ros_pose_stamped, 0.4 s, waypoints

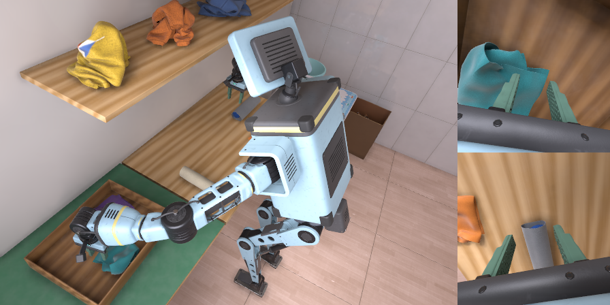R 491 -328 163, 0 0 -100, 100 1 0, 59. L 456 687 53, -2 0 -100, 96 27 -2, 43. Base. Camera -138 975 1149, 31 -65 -69, -85 -51 10
right_pose: {position: {x: 0.4910, y: -0.3276, z: 0.1632}, orientation: {x: -0.705, y: -0.709, z: 0.000, w: 0.002}}
right_gripper: {position: 0.0591}
left_pose: {position: {x: 0.4558, y: 0.6873, z: 0.0533}, orientation: {x: -0.604, y: -0.797, z: 0.004, w: 0.007}}
left_gripper: {position: 0.0427}
base: {forward: 0.0000, left: 0.0000, turn_left: 0.000}

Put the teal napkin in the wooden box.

right_pose: {position: {x: 0.4907, y: -0.3275, z: 0.1633}, orientation: {x: -0.705, y: -0.709, z: 0.000, w: -0.001}}
left_pose: {position: {x: 0.4592, y: 0.6878, z: 0.0525}, orientation: {x: -0.709, y: -0.705, z: 0.005, w: 0.007}}
left_gripper: {position: 0.0356}
base: {forward: 0.0000, left: 0.0004, turn_left: 0.000}
